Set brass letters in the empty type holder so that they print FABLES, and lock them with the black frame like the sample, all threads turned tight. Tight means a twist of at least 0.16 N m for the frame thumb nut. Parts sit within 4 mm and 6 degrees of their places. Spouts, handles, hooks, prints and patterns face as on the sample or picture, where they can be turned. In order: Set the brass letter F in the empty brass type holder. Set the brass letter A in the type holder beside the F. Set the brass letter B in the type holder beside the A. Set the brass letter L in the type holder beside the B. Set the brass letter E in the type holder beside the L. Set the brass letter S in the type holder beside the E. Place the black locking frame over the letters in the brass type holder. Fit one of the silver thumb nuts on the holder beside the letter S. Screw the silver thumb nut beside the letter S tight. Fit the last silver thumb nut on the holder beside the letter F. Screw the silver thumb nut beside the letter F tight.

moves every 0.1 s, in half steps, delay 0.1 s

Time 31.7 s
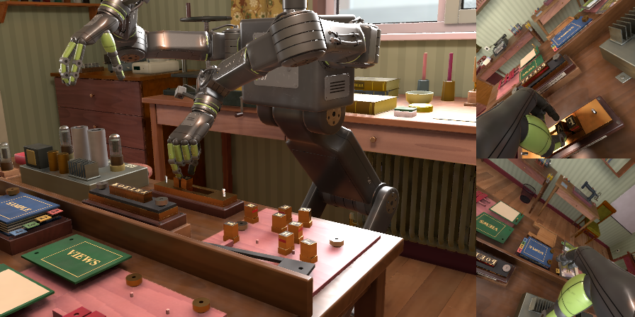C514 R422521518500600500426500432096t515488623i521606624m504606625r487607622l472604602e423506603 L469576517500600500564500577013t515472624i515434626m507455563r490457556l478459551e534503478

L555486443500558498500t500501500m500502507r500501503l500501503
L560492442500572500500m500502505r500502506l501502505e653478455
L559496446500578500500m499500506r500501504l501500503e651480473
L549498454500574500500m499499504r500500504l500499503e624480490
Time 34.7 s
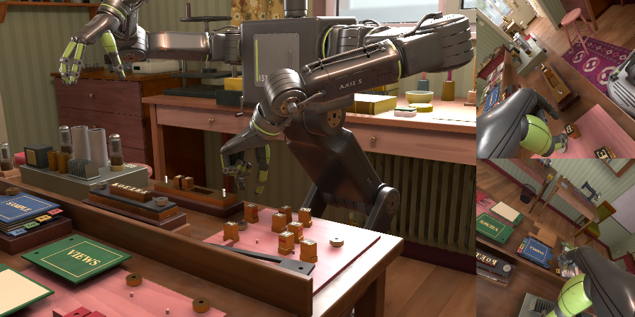C514 R423521517500600500426500432096t515488623i521606624m504606625r487607622l472604602e424507603 L504578480500600500572500430015t515474625i515432626m507457574r490460566l478461560e591510470

L502540502
L500534502
L500524502
L499512504
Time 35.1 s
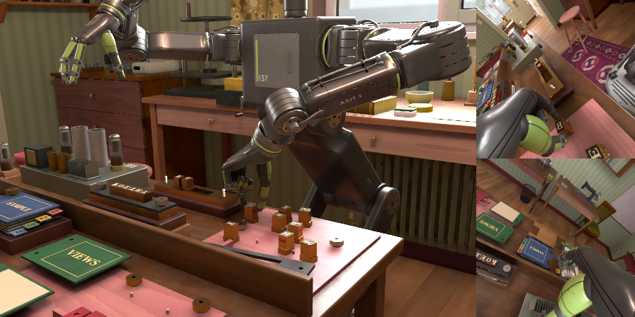C514 R422521517500600500426500432096t515488623i521606624m504606625r487607622l472604602e424507603 L504585480500600500572500430015t515474625i515432626m507457574r490460566l478461560e590513469

hold
hold
hold
Lt500493500i500506500
hold
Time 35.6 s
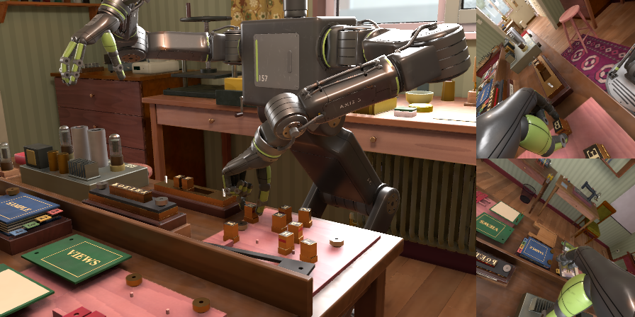C514 R423521517500600500427500432096t515488623i521606624m504606625r487607622l472604602e424507603 L504586481500600500572500430015t515474625i515432626m507457574r490460566l478461560e590513469

Lt499493500i500506500
Lt500497499i500503499
Lt500493498i501507498m500500499r500500499l501500499
Lt501490497i502510497m500500497r500500497l501500497
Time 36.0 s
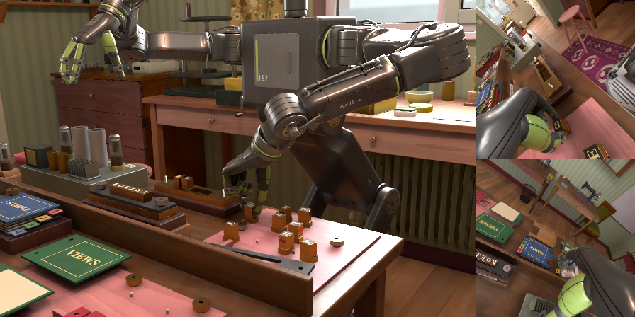C514 R422521517500600500426500432096t515488623i521606624m504606625r487607622l472604602e424507603 L504586481500600500572500430008t515469625i515436626m507457574r490460566l478461560e590513469

hold
Lt501489497i501510497m500500497r500500497l501499497
Lt501490497m500500497r500500497l501499497
Lm500500497
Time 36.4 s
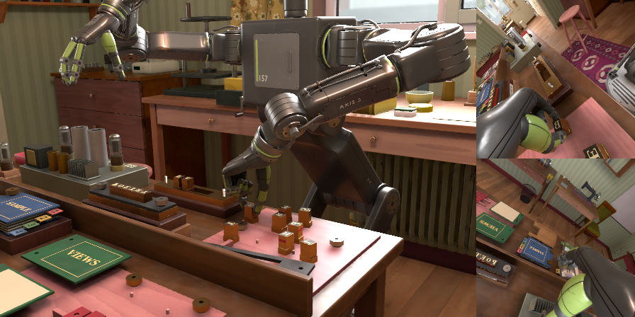C514 R422521517500600500426500432096t515488623i521606624m504606625r487607622l472604602e424507603 L504586481500600500572500430007t515468625i515437626m507456571r490460562l479461556e590513469

Lm500500497r500500497l500500498
L500498502
L500484502m500500497r500499497l500500498
L500466502
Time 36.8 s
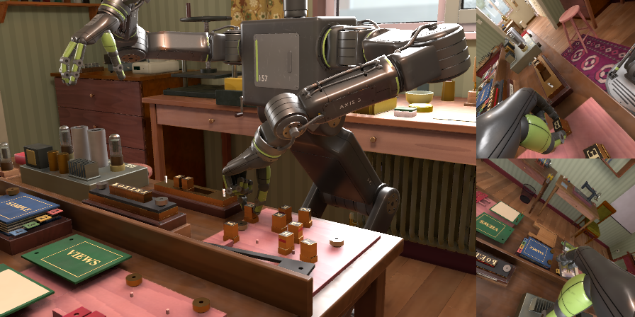C514 R422521517500600500426500432096t515488623i521606624m504606625r487607622l472604602e424507603 L504586481500600500572500430007t515469625i515437626m507456567r490460559l479460554e590513469

L497450506498496500500m500500497r500499498l500499498e510476502
L492442513500488500500e508468503
L479448525500472500500
L471462535500456498500m499499498r500499499l500499499
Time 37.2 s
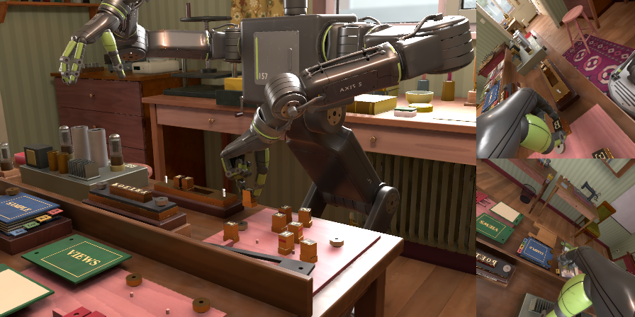C514 R422521517500600500426500432096t515488623i521606624m504606625r487607622l472604602e423507603 L503575482500600500576500435007t515469625i515437626m507456564r490459557l478459552e592507470

L464472540500450500500e492468501
L464488538500448500500e484464499
L467492537500448500500r499498499e474462499
L469496537500448500500e470484496
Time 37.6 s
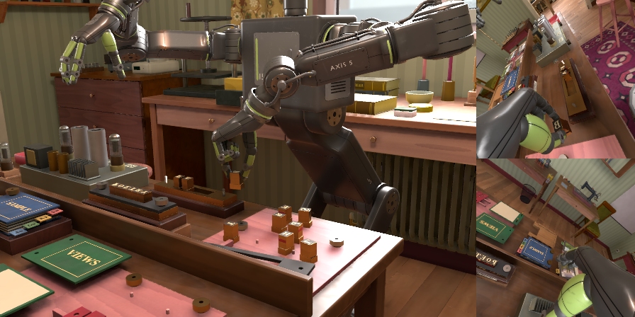C514 R422521517500600500426500432096t515488623i521606624m504606625r487607622l472604602e423506603 L496570489501600499594499466007t515469625i515437626m506455562r490458556l478459551e589501470

L469498535500448502500e473506493
L471502533500448502500e465524491
L469502535500442500500e447536490
L462500542500430500500e414536492
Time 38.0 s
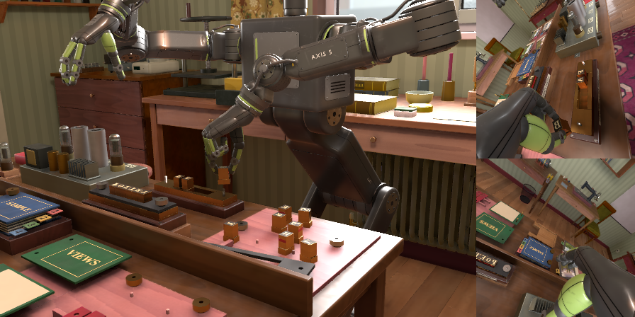C514 R422521517500600500426500432096t515488623i521606624m504606625r487607622l472604602e423506603 L489570497501600499600499503007t515468625i515437626m506455562r490457556l478458551e581505468

L453500546500422502500e382522499
L448502551500420502500e358510510
L449504554500426502500e351504525
L454508552498440502500e363504538
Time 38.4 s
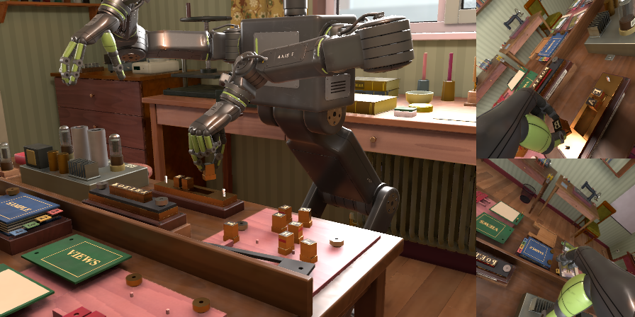C514 R422521517500600500426500432096t515488623i521606624m504606625r487607622l472604602e423506603 L479570507500600500583500556007t515468625i515437626m506455562r490457556l478458551e553509470

L461506544498454502500e391496539
L474508532500470500500e429496530
L485502517500484500500e462494517
L497506508
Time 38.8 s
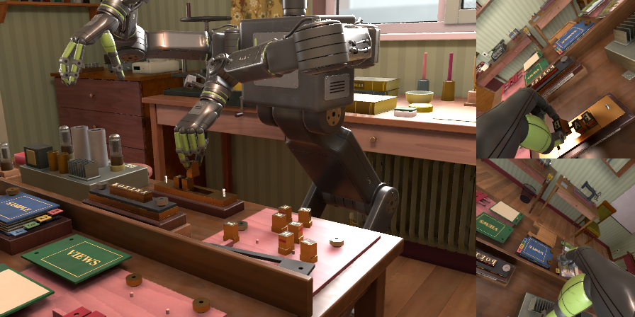C514 R422521518500600500426500432096t515488623i521606624m504606625r487607622l472604602e423506603 L472571515500600499564501577007t515468625i515437626m506455562r490457556l478458551e538509476

hold
hold
hold
hold
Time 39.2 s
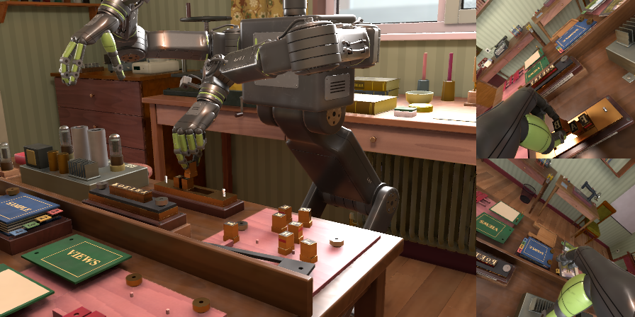C514 R422521518500600500426500432096t515488623i521606624m504606625r487607622l472604602e423506603 L471571516500600499562500578007t515468625i515437626m506455562r490457556l478458551e536509477

hold
hold
L504502501
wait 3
L499516504500498500500
